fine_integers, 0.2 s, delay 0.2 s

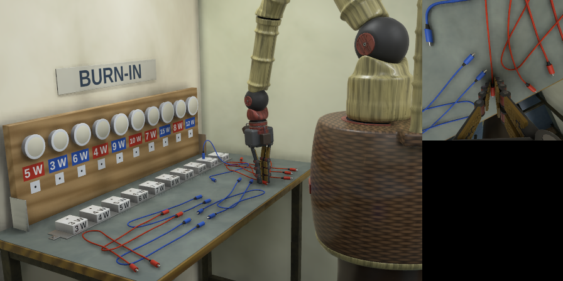R 357 -364 802, -7 2 -100, -76 -65 4, 10. Base. Camera 238 1284 1309, 17 -96 -22, -98 -17 -3
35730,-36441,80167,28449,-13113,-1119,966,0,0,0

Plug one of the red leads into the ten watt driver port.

37995,-37252,87742,27663,-12945,-1571,0,10,-4,2
